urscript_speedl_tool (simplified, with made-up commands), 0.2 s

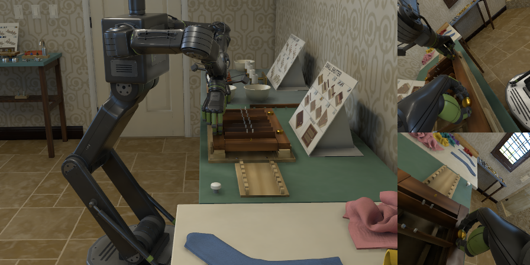R 62 522 1687, 0 100 -1, -19 -1 -98, 18, tips 15 30 124, 24 62 125, 6 63 125, -10 40 64, -21 39 57. L 64 521 1941, 0 100 -2, -2 2 100, 19, tips 15 -29 125, 24 -63 126, 7 -63 126, -10 -40 66, -21 -40 59. Base. Camera 588, -1 30 95, 100 2 0

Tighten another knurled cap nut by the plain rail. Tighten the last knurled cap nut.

right: speedl(in_tool([0.000, 0.000, 0.000, 0.00, -0.01, 0.19]), a=5)
right: rq_move(249)
right: set_thumb([0.002, 0.010, -0.005])
right: set_index([-0.003, -0.005, -0.003])
right: set_middle([0.001, -0.005, -0.001])
right: set_ring([0.000, 0.000, -0.009])
right: set_little([0.000, 0.000, 0.000])
left: speedl(in_tool([0.001, 0.000, 0.002, -0.02, -0.01, 0.20]), a=5)
left: rq_move(247)
left: set_thumb([0.005, -0.028, -0.008])
left: set_index([0.000, 0.010, -0.004])
left: set_middle([0.000, 0.012, -0.005])
left: set_ring([0.000, 0.000, -0.008])
left: set_little([-0.001, 0.000, -0.005])
set_base([0.000, 0.000, 0.00])
